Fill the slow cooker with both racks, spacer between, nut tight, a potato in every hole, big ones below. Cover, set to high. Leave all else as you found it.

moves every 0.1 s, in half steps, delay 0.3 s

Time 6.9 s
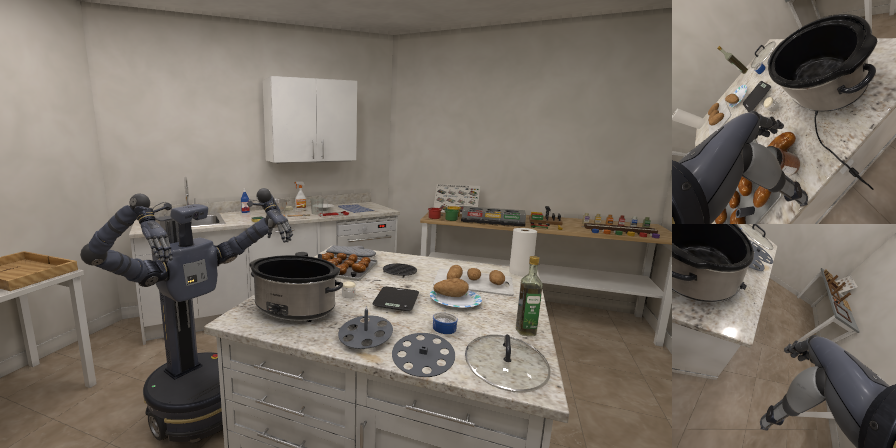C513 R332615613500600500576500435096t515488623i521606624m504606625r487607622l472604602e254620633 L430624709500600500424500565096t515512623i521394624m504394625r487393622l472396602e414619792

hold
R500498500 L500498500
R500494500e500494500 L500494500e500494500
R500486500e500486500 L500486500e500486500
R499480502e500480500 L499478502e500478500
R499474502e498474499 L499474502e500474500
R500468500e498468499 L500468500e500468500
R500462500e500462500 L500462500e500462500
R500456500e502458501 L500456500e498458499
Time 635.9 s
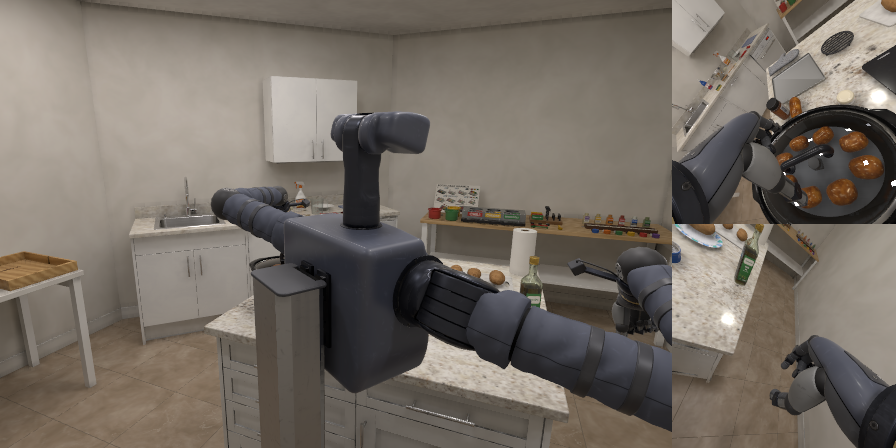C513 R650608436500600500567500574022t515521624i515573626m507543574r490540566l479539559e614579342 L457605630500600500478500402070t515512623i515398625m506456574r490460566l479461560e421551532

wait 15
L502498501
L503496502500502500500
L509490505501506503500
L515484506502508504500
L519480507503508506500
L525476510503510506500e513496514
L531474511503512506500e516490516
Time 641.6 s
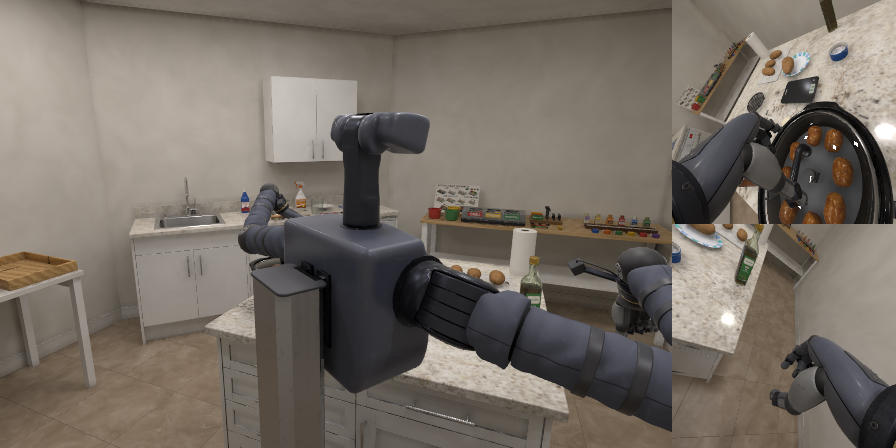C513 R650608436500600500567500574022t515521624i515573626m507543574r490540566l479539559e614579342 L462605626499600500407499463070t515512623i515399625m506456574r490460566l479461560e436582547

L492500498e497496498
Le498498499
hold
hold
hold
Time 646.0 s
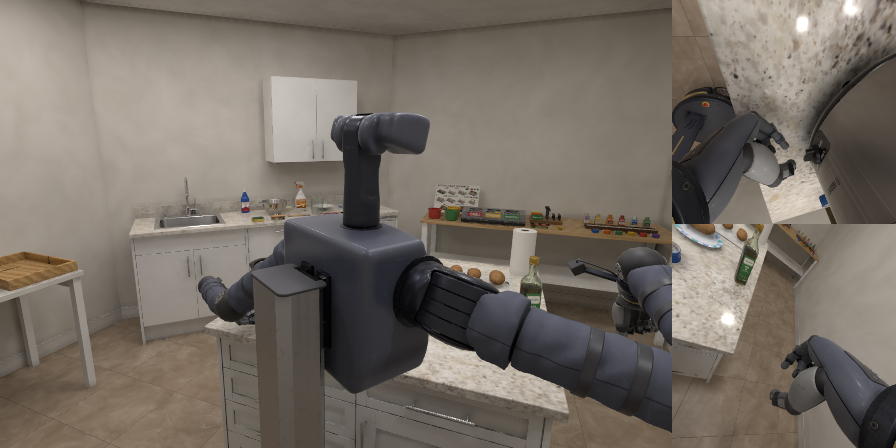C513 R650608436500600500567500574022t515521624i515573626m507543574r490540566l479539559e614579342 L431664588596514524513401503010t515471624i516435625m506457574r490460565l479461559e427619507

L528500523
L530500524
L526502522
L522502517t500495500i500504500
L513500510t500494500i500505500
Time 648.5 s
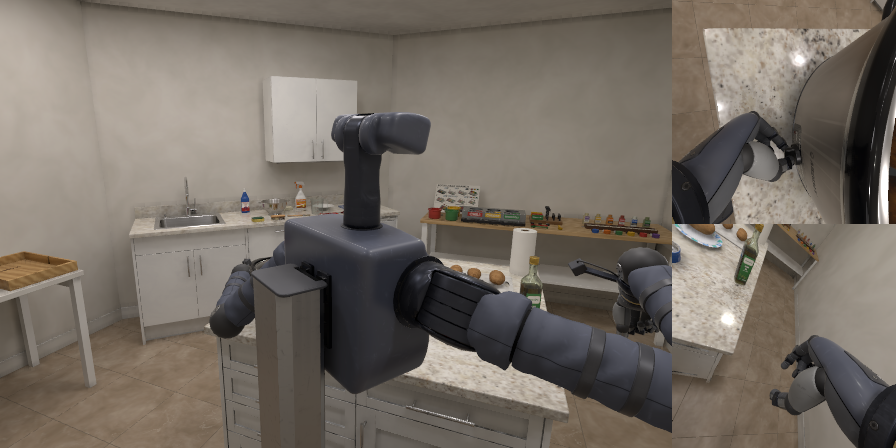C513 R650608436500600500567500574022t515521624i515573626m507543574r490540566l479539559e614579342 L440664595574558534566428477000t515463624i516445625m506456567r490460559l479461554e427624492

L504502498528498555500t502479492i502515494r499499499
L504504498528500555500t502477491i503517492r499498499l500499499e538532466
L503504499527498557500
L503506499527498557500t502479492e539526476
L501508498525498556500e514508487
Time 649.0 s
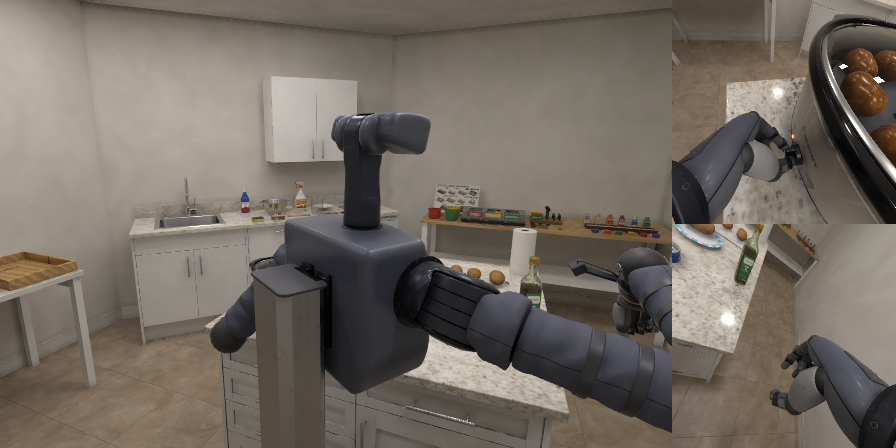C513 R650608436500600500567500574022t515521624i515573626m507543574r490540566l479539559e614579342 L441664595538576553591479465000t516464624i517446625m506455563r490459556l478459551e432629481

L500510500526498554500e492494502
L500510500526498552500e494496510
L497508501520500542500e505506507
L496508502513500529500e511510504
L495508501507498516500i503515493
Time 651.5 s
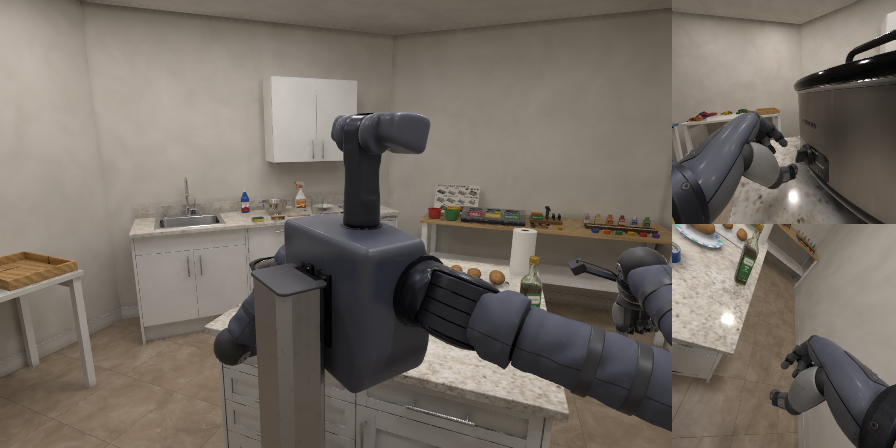C513 R650608436500600500567500574022t515521624i515573626m507543574r490540566l479539559e614579342 L440662588483559579576559473017t515476625i515431626m507457573r490459566l479460559e434630472

hold
hold
hold
hold
hold
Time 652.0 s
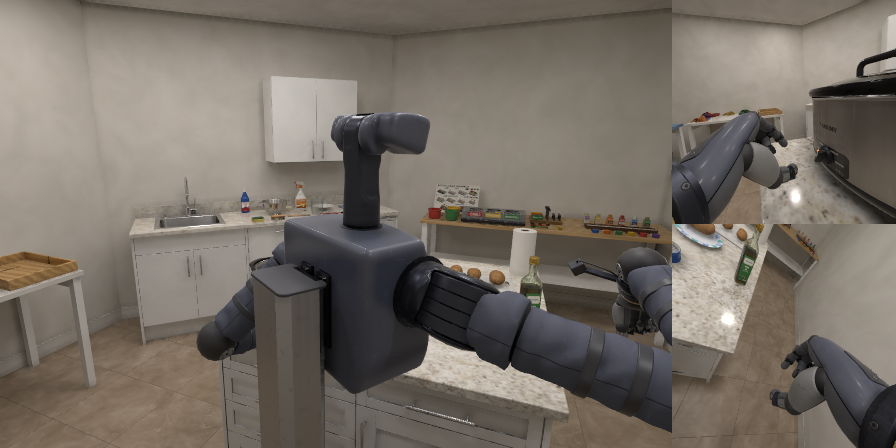C513 R650608436500600500567500574022t515521624i515573626m507543574r490540566l479539559e614579342 L438659579483559579576559473017t515476625i515431626m507457574r490459566l478461560e428624466

hold
hold
hold
hold
hold
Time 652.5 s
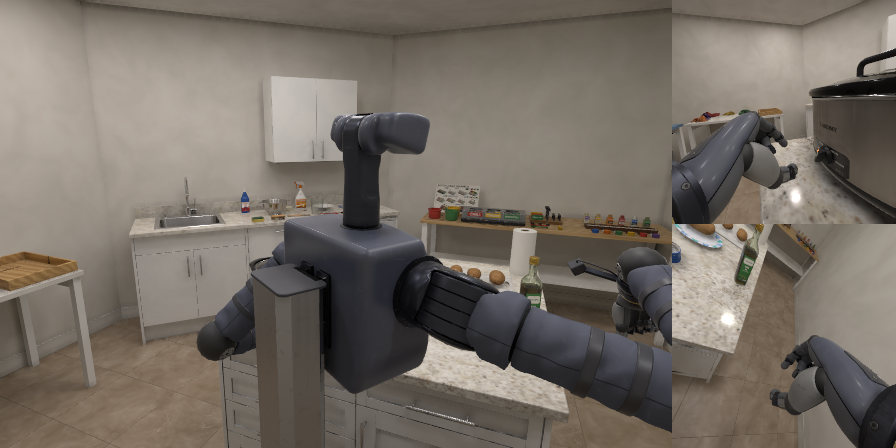C513 R650608436500600500567500574022t515521624i515573626m507543574r490540566l479539559e614579342 L438659579483559579576559473017t515476625i515431626m507457574r490459566l478461560e428624466

hold
hold
hold
hold
hold
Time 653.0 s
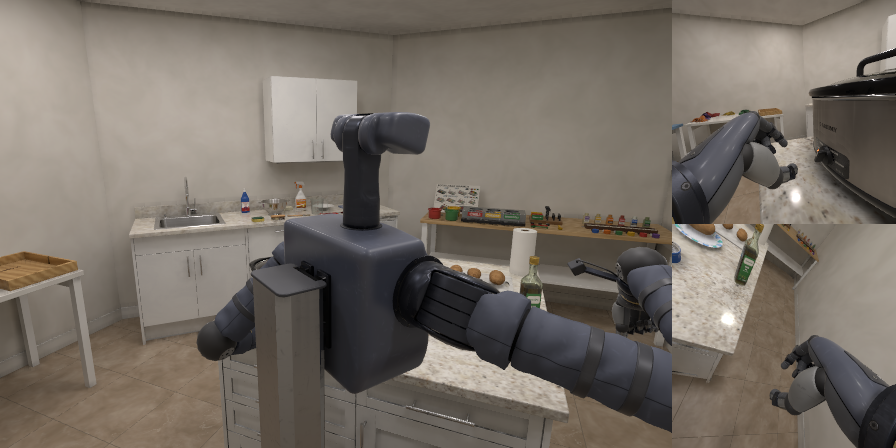C513 R650608436500600500567500574022t515521624i515573626m507543574r490540566l479539559e614579342 L438659579483559579576559473017t515476625i515431626m507457574r490459566l478461560e428624466

done
